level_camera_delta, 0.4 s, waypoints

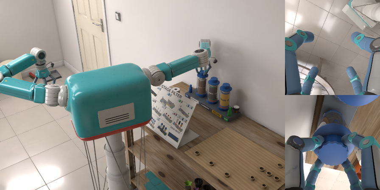R 382 1032 1986, 0 100 1, -99 0 -15, 41, tips 0 -27 122, 28 0 122, 0 28 122, -27 0 122. L -627 913 1649, 0 100 0, 96 0 29, 80, tips 0 46 123, 47 0 123, 0 -47 123, -46 0 123. Base. Camera 1259, -2 52 86, 100 5 0

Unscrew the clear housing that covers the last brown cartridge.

R501499500499452500488t500499500i501500500m500501500r499500500 L500500500t500499500i500500500m500500500r500500500 B500500500
